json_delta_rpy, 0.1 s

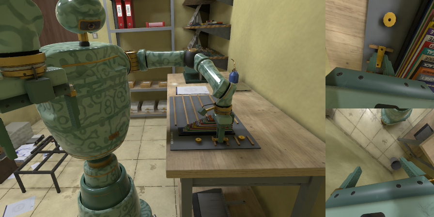R 386 -334 283, 0 0 -100, 0 100 0, 110. L 554 219 28, 0 1 -100, -54 84 1, 17. Base. Camera 753 -461 463, -53 75 -40, 82 56 -5

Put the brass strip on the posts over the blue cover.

{"left": {"position": {"x": 0.0, "y": 0.0, "z": 10.0}, "grip": 0.08}}
